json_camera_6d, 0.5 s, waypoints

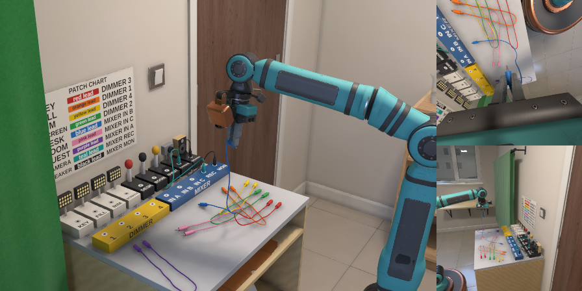R 44 -13 1554, -13 95 30, 74 29 -60, 11. Camera 949, 2 -91 -41
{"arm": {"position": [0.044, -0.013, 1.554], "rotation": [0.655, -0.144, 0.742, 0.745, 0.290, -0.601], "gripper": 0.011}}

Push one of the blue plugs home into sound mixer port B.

{"arm": {"position": [0.050, -0.144, 1.492], "rotation": [0.856, 0.128, 0.501, 0.423, 0.383, -0.821], "gripper": 0.000}}
